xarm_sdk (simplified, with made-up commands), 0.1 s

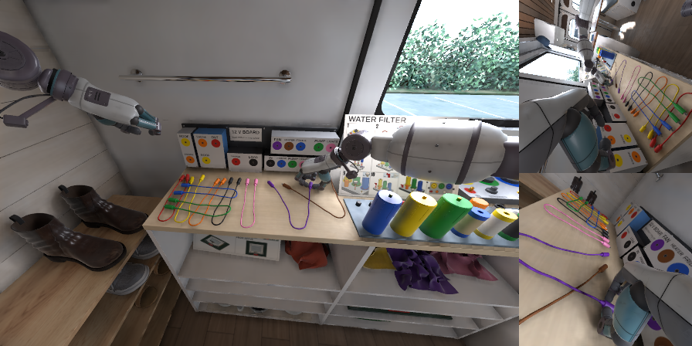R 805 -209 -1, 16 -8 -98, 45 89 0, 0, tips 25 43 132, 27 73 134, 9 54 82. L 756 336 255, 65 -6 -76, 8 100 0, 14, tips 24 -34 133, 26 -83 135, 9 -54 93. Base. Head 0 35. Camera 262 0 456, 81 0 -58, 0 -100 0
right.set_servo_cartesian([805.5, -208.9, -0.6, -179.8, 10.1, 153.2])
right.set_gripper_position(3)
right.move_thumb(24.5, 42.6, 132.4)
right.move_index(27.3, 73.1, 133.6)
right.move_middle(8.8, 53.9, 81.8)
left.set_servo_cartesian([755.9, 336.3, 254.6, -179.7, 40.4, 175.5])
left.set_gripper_position(98)
left.move_thumb(23.9, -34.3, 133.1)
left.move_index(25.8, -82.7, 135.2)
left.move_middle(8.7, -54.2, 92.6)
base.move(0.0, 0.0, 0.0)
head.move(-0.1, 35.5)

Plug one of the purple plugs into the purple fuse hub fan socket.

right.set_servo_cartesian([804.4, -210.2, -0.6, -179.4, 10.3, 151.3])
right.set_gripper_position(0)
right.move_thumb(25.1, 46.6, 130.9)
right.move_index(28.0, 69.1, 132.7)
right.move_middle(8.8, 54.9, 78.8)
left.set_servo_cartesian([756.4, 336.0, 254.3, -179.7, 40.4, 175.5])
left.set_gripper_position(99)
left.move_thumb(24.0, -34.4, 133.0)
left.move_middle(8.7, -54.1, 92.6)
base.move(-0.1, 0.0, 0.0)
